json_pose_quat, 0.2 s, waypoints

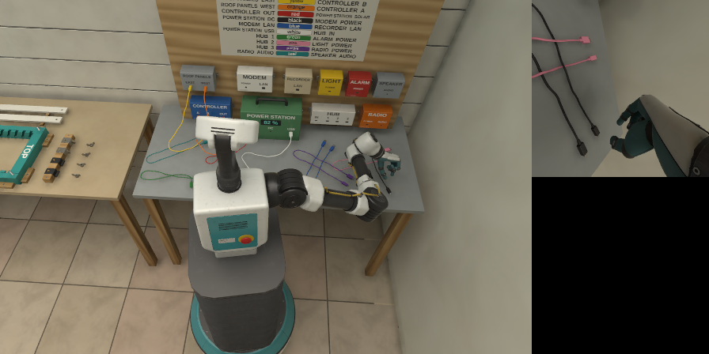R 282 -693 914, -48 -18 -86, 35 -94 0, 12, tips 15 28 124, 15 65 126, 7 43 75, -10 40 66, -21 39 59. Base. Camera -607 -25 2168, 60 -8 -80, -12 -99 1
{"arm": {"position": [0.282, -0.693, 0.914], "rotation": [0.048, 0.949, 0.173, -0.259], "gripper": 0.012, "thumb": [0.015, 0.028, 0.124], "index": [0.015, 0.065, 0.126], "middle": [0.007, 0.043, 0.075], "ring": [-0.010, 0.040, 0.066], "little": [-0.021, 0.039, 0.059]}, "base": [0.000, 0.000, 0.000]}

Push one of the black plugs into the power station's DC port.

{"arm": {"position": [0.266, -0.706, 0.891], "rotation": [0.046, 0.959, 0.119, -0.255], "thumb": [0.015, 0.027, 0.125], "index": [0.015, 0.066, 0.126], "ring": [-0.010, 0.041, 0.067]}}
